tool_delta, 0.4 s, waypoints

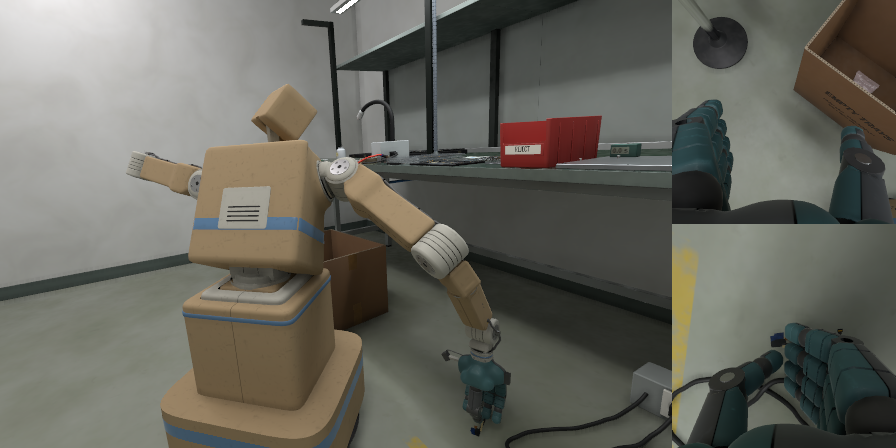R 367 793 894, -2 100 -2, 64 3 77, 1, tips 0 -15 180, 43 12 184, 14 12 184, -14 12 184, -43 12 184. L -507 396 1702, 13 90 42, 95 0 -30, 156, tips 0 97 180, 43 -93 183, 14 -93 183, -14 -93 183, -43 -93 183. Camera 858, -2 22 98, 100 7 0

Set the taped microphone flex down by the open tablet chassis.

R500501517500500500527t500487500i500514500m500514500r500514500l500514500 L500500500500500500500i500500500m500500500r500500500l500500500
